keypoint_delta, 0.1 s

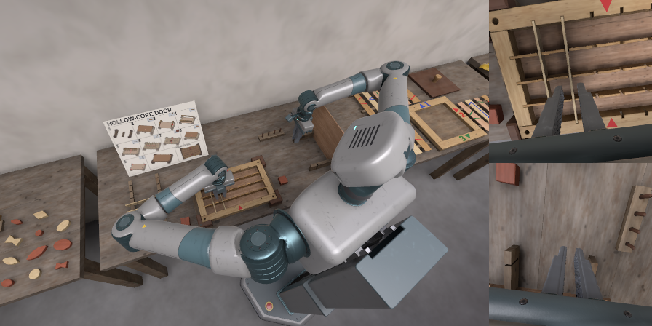R 280 962 736, 0 100 0, -33 0 94, 14. L -93 1013 442, 0 100 1, 94 0 34, 24. Base. Camera 1904, 2 85 52, 100 -2 0

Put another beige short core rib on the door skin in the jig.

R500500500501500500501500500 L451465490494500508504500489 B500500500
